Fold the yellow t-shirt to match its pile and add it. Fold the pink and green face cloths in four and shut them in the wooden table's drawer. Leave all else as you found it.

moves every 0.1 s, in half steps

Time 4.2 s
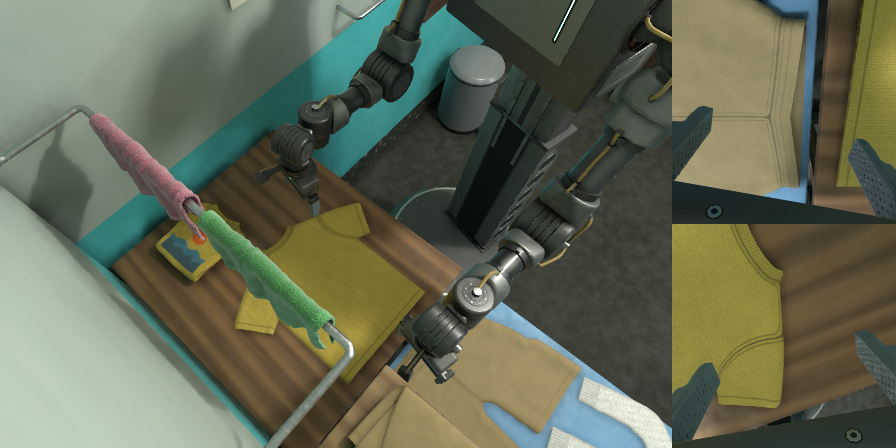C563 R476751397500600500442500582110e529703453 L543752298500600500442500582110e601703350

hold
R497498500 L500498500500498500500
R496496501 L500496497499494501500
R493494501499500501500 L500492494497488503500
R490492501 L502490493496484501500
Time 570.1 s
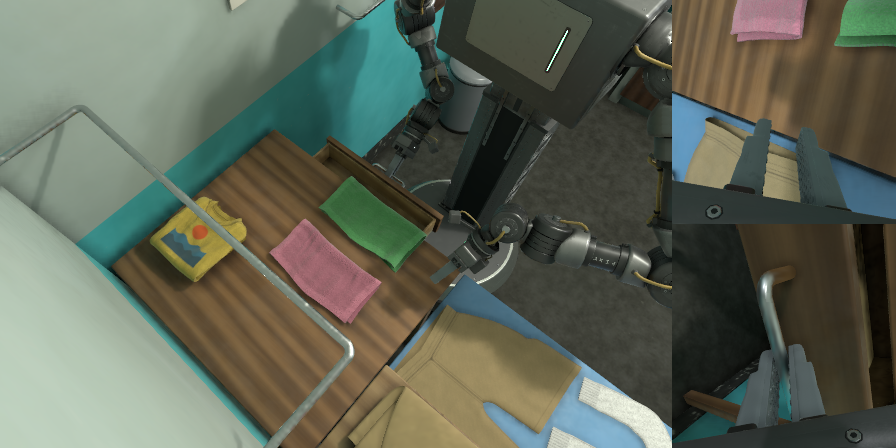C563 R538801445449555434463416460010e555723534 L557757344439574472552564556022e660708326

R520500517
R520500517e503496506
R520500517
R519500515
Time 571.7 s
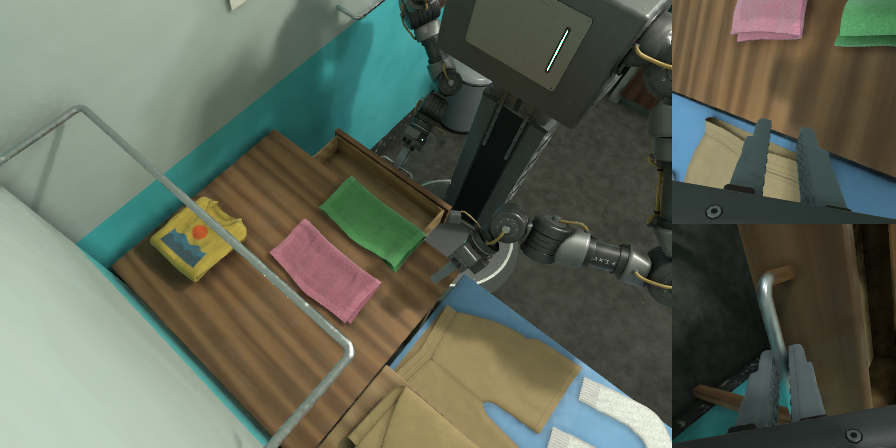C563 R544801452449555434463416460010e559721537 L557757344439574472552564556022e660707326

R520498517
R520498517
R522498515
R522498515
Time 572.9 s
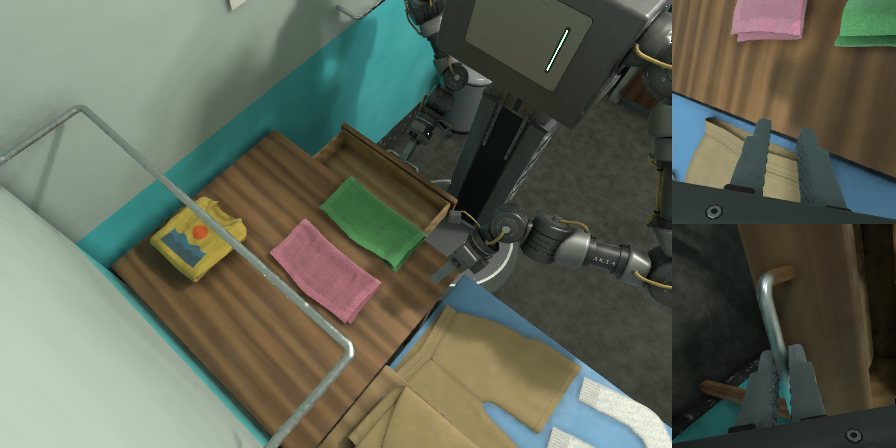C563 R549801458449555434463417460010e562719539 L557757344439574471552564556022e660707326

R522498515
R522498515
R522498515
hold
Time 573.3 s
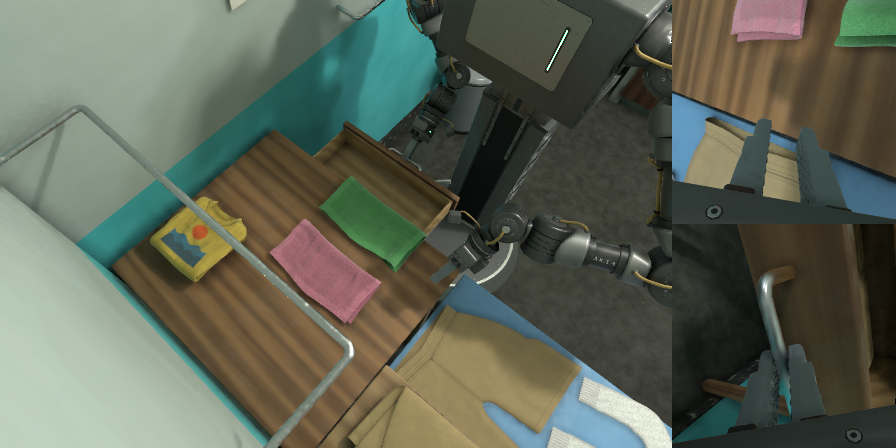C563 R551801460449555434463417460010e563718540 L557757344439574471552564556022e660707326

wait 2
R514498506
R516498509
R519498512
R522498515
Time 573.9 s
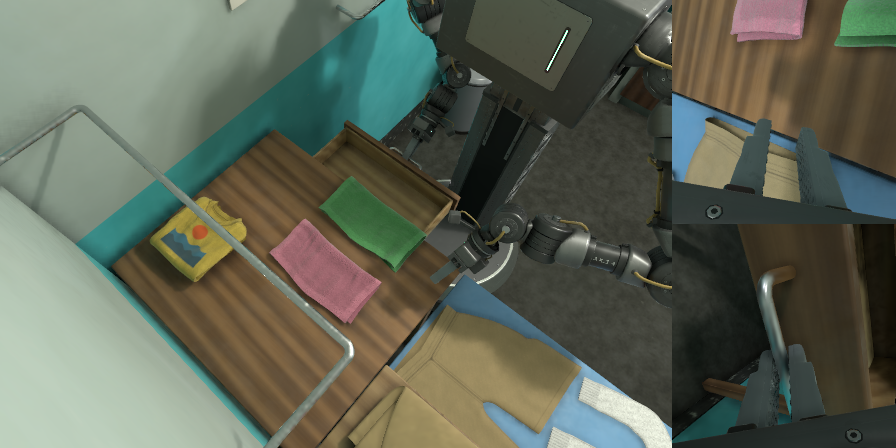C563 R552801460449555434463417460010e564718541 L557757344439574472552564556022e660707326

R522498515
R522498515
R522498515
R522498515
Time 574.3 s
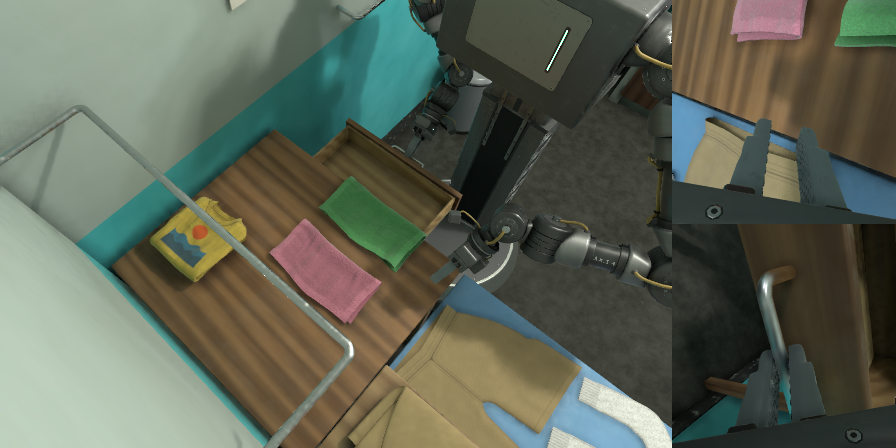C563 R553801462449555434463416460010e565717541 L557757344439574472552564556022e660707326

R520498517
R520500517
R520500517
R520500517
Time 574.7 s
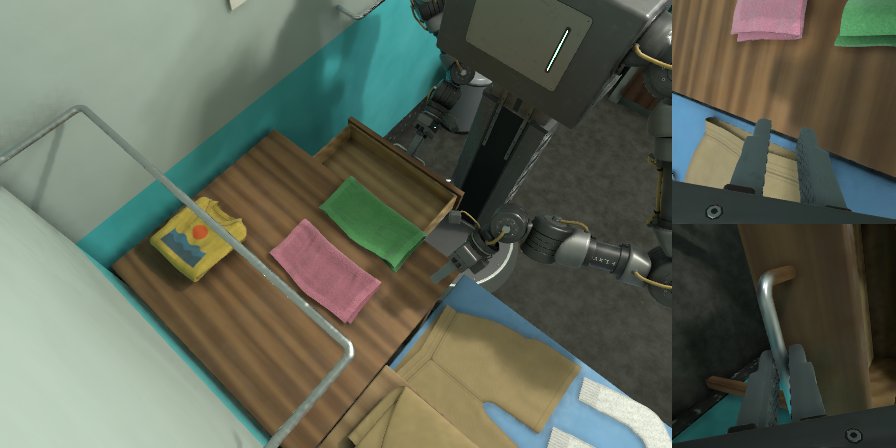C563 R555801464449555434463416460010e566717542 L557757344439574472552564556022e660707326

R520500517
R520500517
R520500517
R519500515
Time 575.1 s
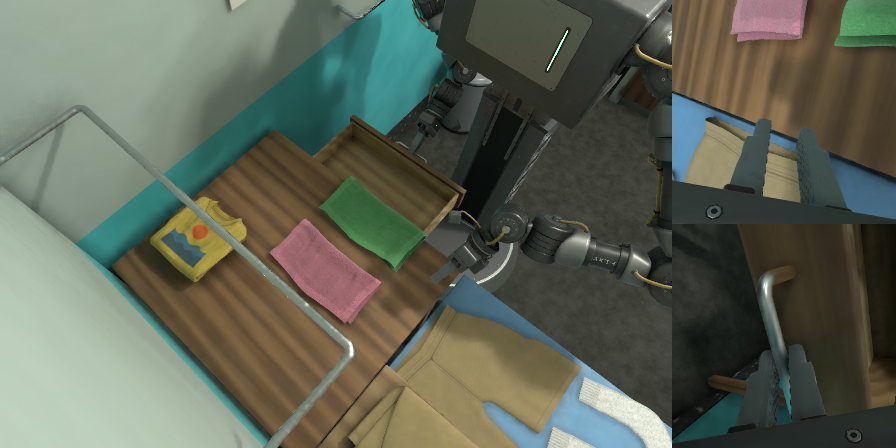C563 R557801466449555434463416460010e567716542 L557757344439574472552564556022e660707326

hold
hold
hold
R501500501500500500500
hold
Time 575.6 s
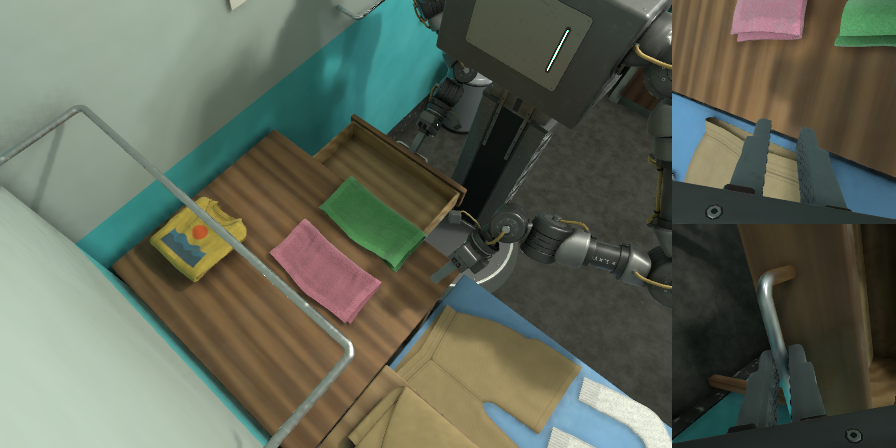C563 R557801466449555434463416460010e567716542 L557757344439574471552564556022e660707326

hold
hold
R500500500
hold
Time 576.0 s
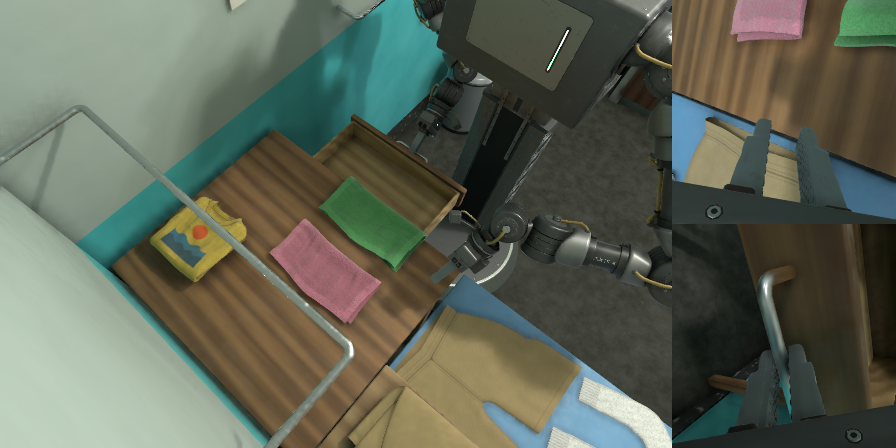C563 R557801466449555434463416460010e567716542 L557757344439574471552564556022e660707326

hold
hold
R505500503501500499520
R512500508
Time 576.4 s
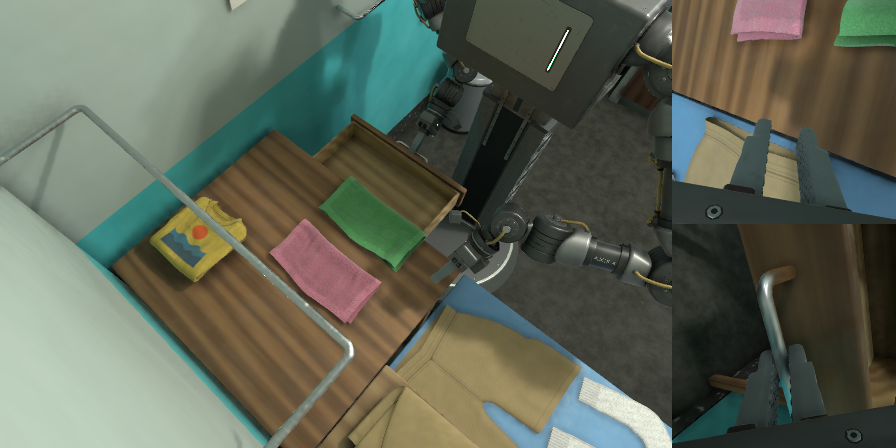C563 R558801467449555434463417459017e567716542 L557757344439574471552564556022e660707326

R512498508503500497500
R505498503
R501500501
R503498503
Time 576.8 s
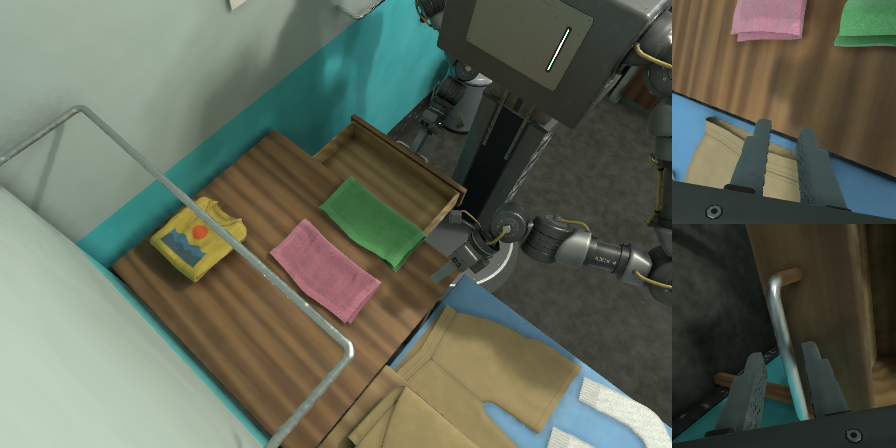C563 R559801468449556435462417458030e568715543 L557757344439574471552564556022e660707326

R503494506
R508492509
R512486513
R517482519
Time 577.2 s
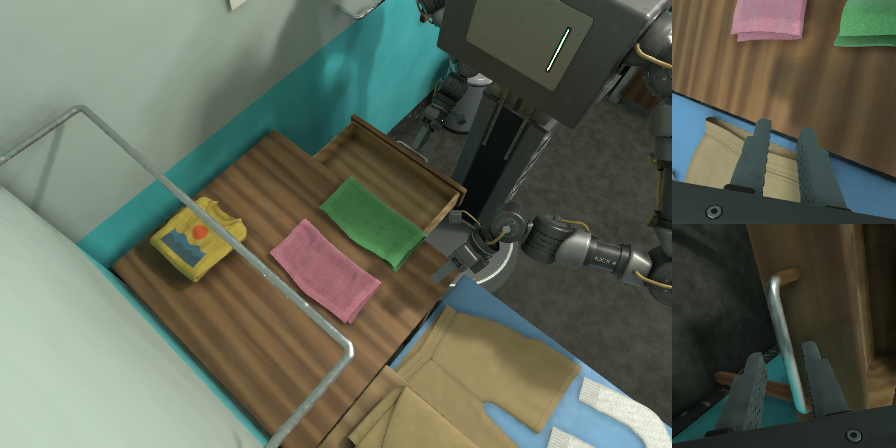C563 R561799470449556435462417458030e569714545 L557757344439574471552564556022e660707326

R519478524
R520478522
R513484515
hold
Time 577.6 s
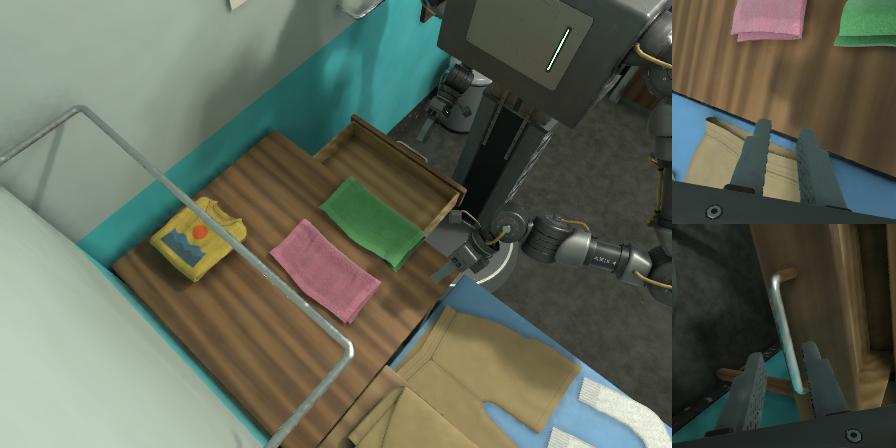C563 R564795474449556435462417459030e570710548 L557757344439574471552564556022e660707326

hold
hold
R500496500 L500496500
R501486501e496486501 L500486500e500486500
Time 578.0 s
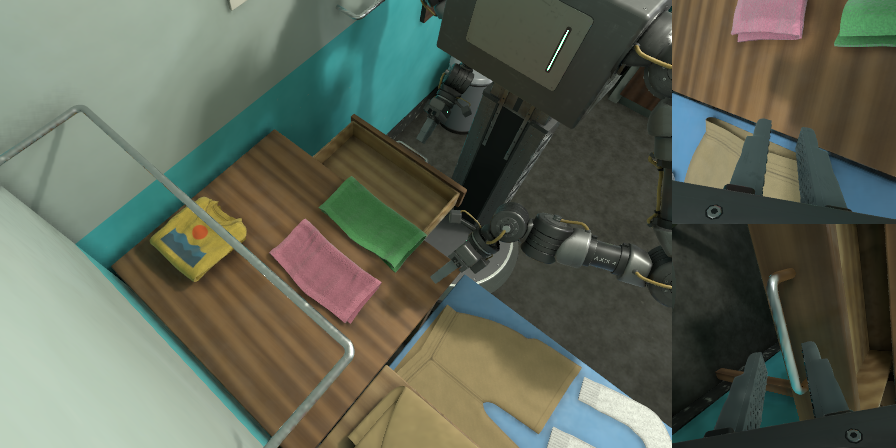C563 R564794474449556435462417459030e570710548 L557757344439574471552564556022e660707326

R501472501e496470501 L500470500e501470501
R500458500e497458503 L500456500e500458500
R500448500e495452507 L500446500e499454496
R500450500e497454505 L500450500e500454497
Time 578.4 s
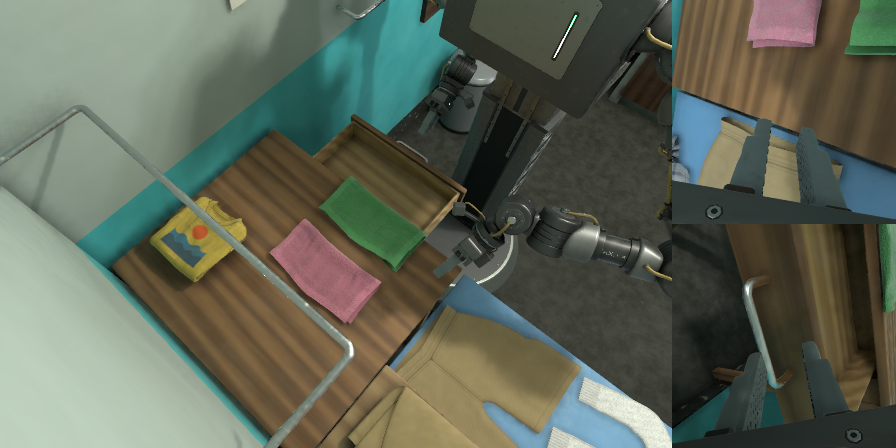C563 R565785474449556435462418458030e570702549 L557747344439574471552564556022e660700325

R500454500e497454503 L500456500e500456500
R499460499500500500500e499456501 L500460500e501458501
R500460500e499456501 L500458500e500458500
R500458500e499458501 L500460500e500458500
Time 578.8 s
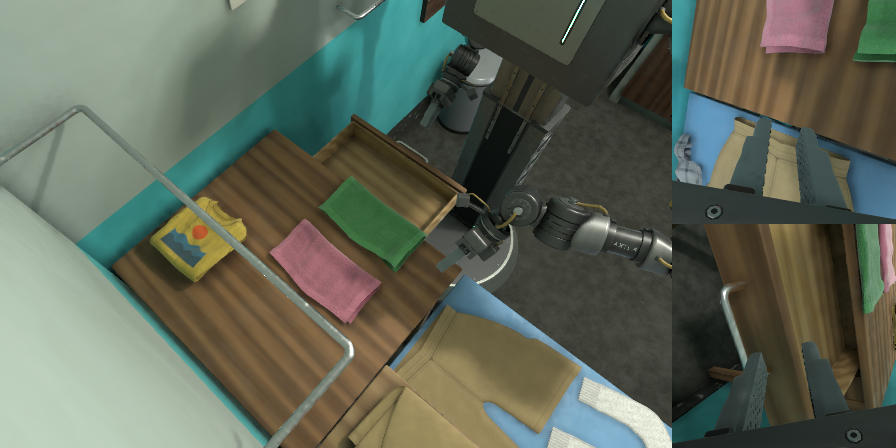C563 R564776474450557435462418458030e570693549 L557738344439574471552564556022e660691325

R500458500e499458501 L500458500e500458500
R500462500e500460500 L500462500e500460500
R500466500e500462497 L500466500e501460501
R500478500e502470493 L500478500e503468506
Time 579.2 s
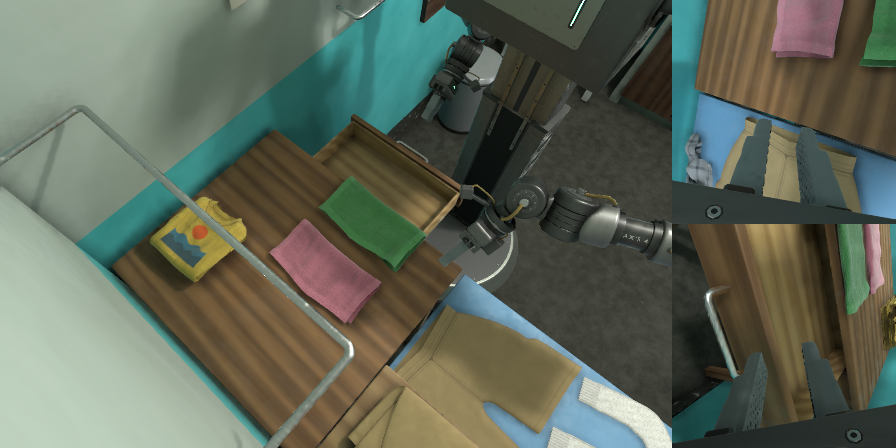C563 R564768474450557435462418458030e570685549 L557730344439574471552564556022e660682325

Re502484496 Le501484504
hold
hold
hold
hold
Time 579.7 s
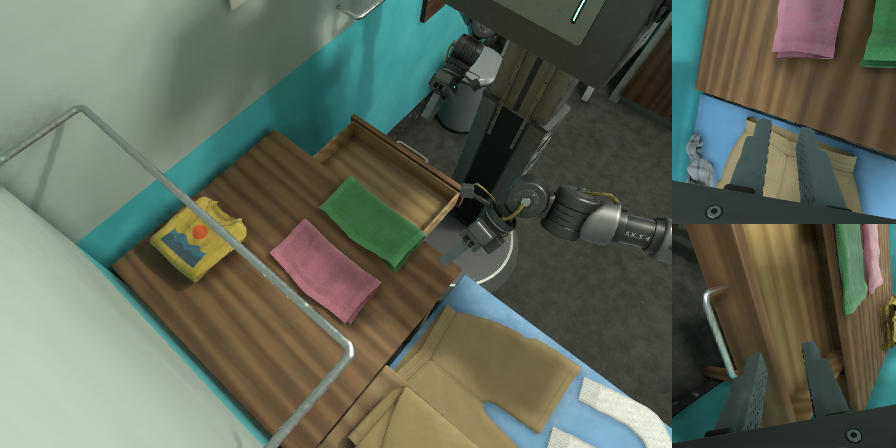C563 R564768474450556435462418458030e570683548 L557730344439574472552564556022e660680326

R489490491503504495525
R477480480506508489500
R469476474508508488500
R469478471508508488500
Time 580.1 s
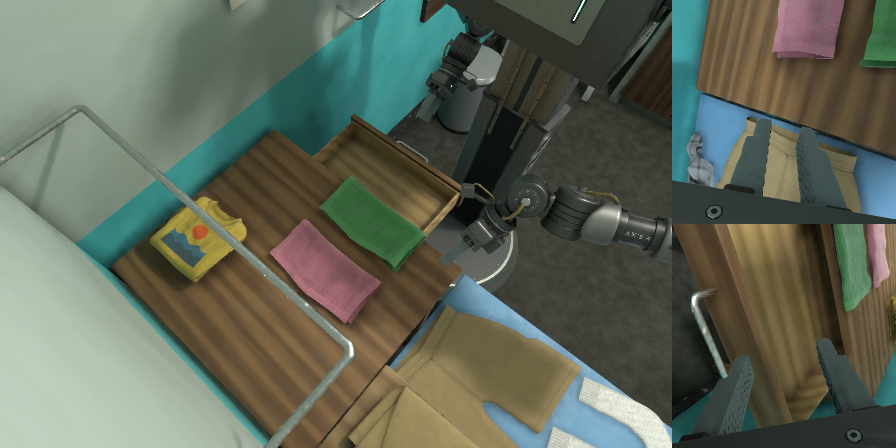C563 R560765470451562439455422457055e566682550 L557730344439574471552564556022e660680326

R468480470508510488500
R468482470508510488500
R469484469508510488500
R468486467506510486500
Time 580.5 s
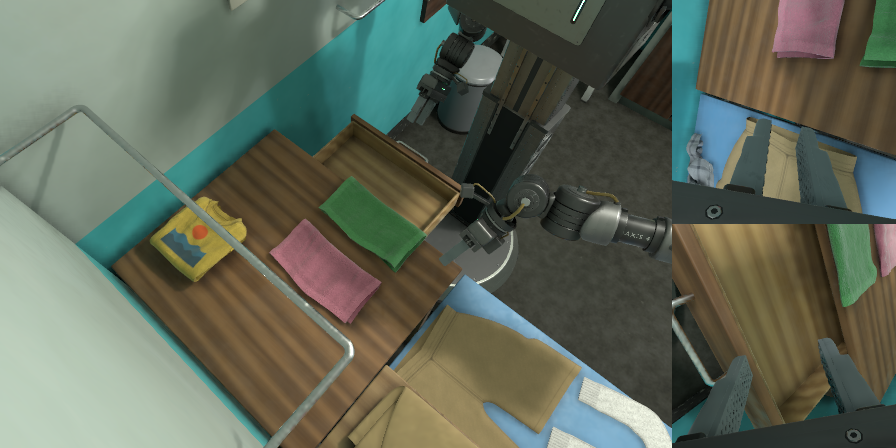C563 R554761464453570446445429456055e563683549 L557730344439574471552564556022e660680326

R466488466504514483500
R465488464504518480500
R468488461504522478500
R470488460506522476500
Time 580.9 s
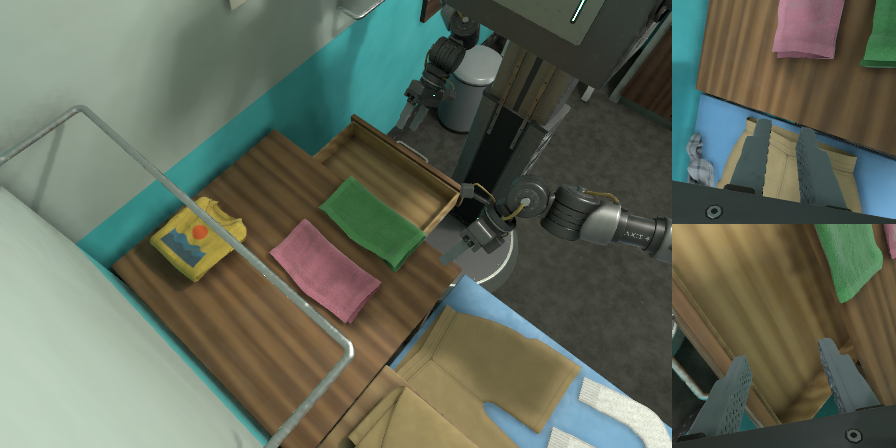C563 R546758456457578455430439462055e562687545 L557730344439574471552564556022e660680326

R468490459503520476500
R467492457503520476500
R466494456504522478500e486536451
R468494459504520478500e486536448
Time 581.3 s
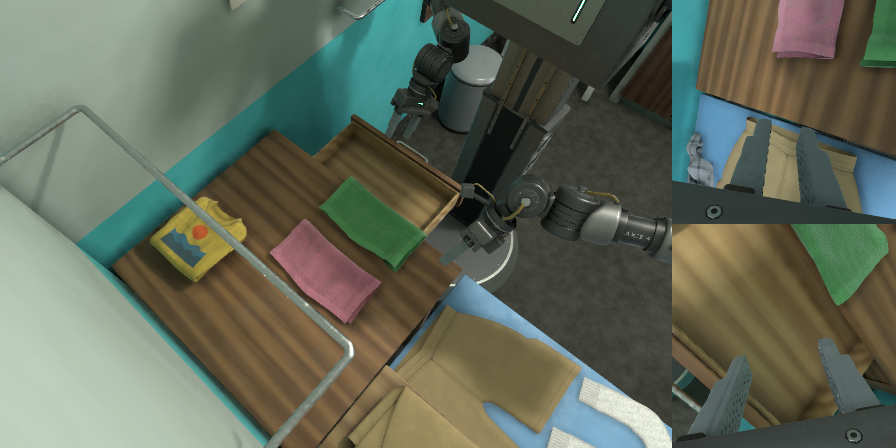C563 R539756447465586463416454473055e560694537 L557730344439574471552564556022e660680326

R480496472502512485500
hold
hold
hold
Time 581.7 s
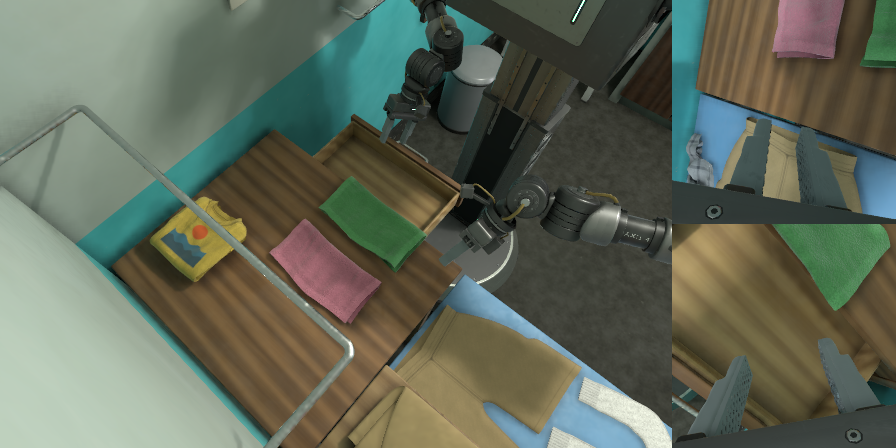C563 R537756444469589465411460477055e558697532 L557730344439574472552564556022e660680326

hold
hold
hold
hold
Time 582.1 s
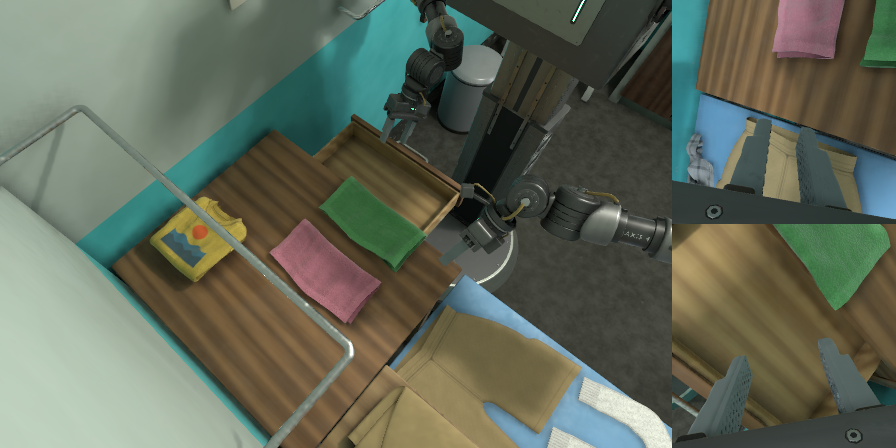C563 R537756444469588465411460477055e558696533 L557730344439574471552564556022e660680326

R500500503
hold
R500500500
hold
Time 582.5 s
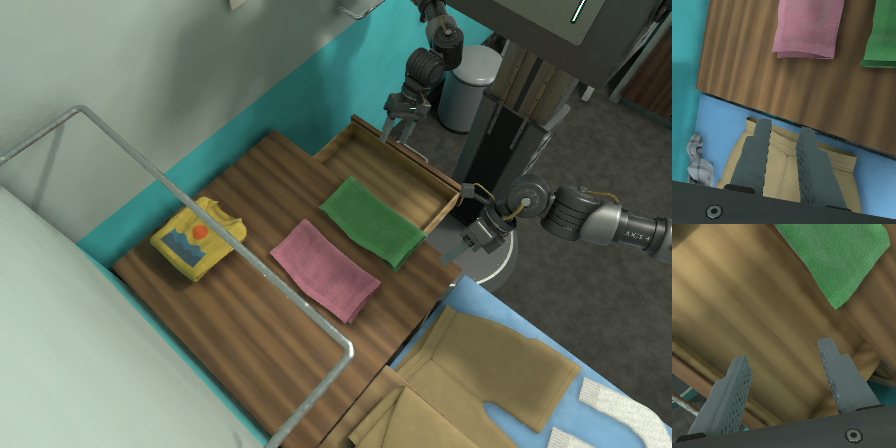C563 R537756444469588465411460477055e558696533 L557730344439574471552564556022e660680326

R500502494500502500500
R498504486497506497500
R496508471495510491500
R494512454494514487500
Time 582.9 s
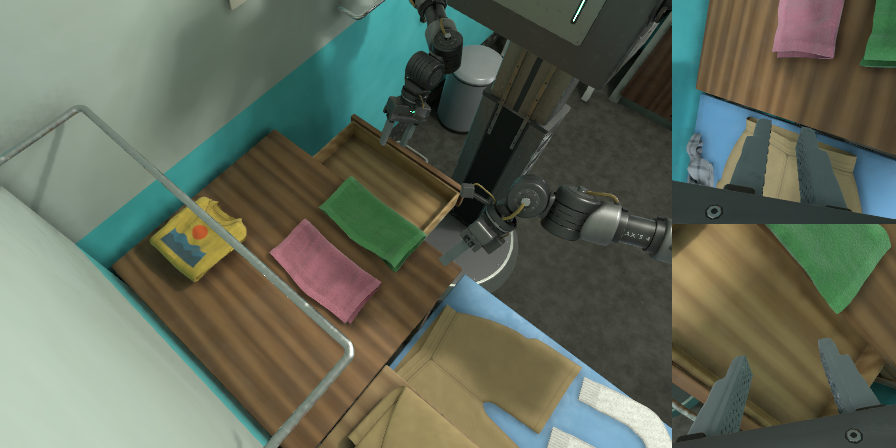C563 R537757441470589465409462482055e558698530 L557730344439574471552564556022e660680326

R490514441494520481500e494522454
R489516431494526478500e493526444
R488516424494530476500e486528437
R484514420496534474500e481528428
